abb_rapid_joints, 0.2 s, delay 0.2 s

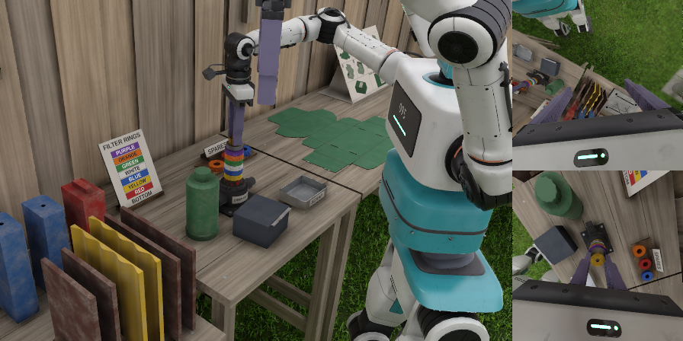R joints 112 49 -113 91 -76 84 18, 500 -294 213, 0 0 -100, 35 -94 0, 32. L joints 154 17 -138 50 -33 115 -160, 448 240 573, 0 0 -100, 0 100 0, 128. Torso joints 400. Base. Camera 477 962 822, -3 -87 -49, -100 0 6
T_ROB_R: MoveAbsJ [112.1,49.4,-112.9,91.4,-76.0,83.9,18.1], vmax, fine, tool0;
T_ROB_R: g_MoveTo 31.9;
T_ROB_L: MoveAbsJ [153.9,17.0,-138.2,50.3,-32.8,115.5,-160.4], vmax, fine, tool0;
T_ROB_L: g_MoveTo 128.0;
Set_torso [399.6];
Set_base [0.0,0.0,0.0];

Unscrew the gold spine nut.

T_ROB_R: MoveAbsJ [109.6,50.0,-109.4,91.8,-77.8,85.5,-36.5], vmax, fine, tool0;
T_ROB_R: g_MoveTo 1.3;
T_ROB_L: MoveAbsJ [154.1,17.2,-138.3,51.0,-32.8,115.1,-160.2], vmax, fine, tool0;
Set_torso [401.2];
